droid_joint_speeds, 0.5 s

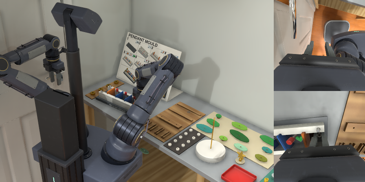R joints -5 50 29 97 -49 59 65, 454 -25 24, 0 0 -100, -9 -100 0, 14. L joints -21 -37 -21 125 -32 91 -1, 182 341 213, 0 0 -100, -9 -100 0, 40. Torso joints 476. Camera -1077 -991 1236, 71 47 -52, 55 -84 0

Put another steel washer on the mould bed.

[-0.02, -0.13, 0.08, -0.20, 0.17, 0.28, -0.19, 1.00, 0.00, 0.00, 0.00, 0.00, 0.00, 0.00, 0.00, 0.63, 0.000]
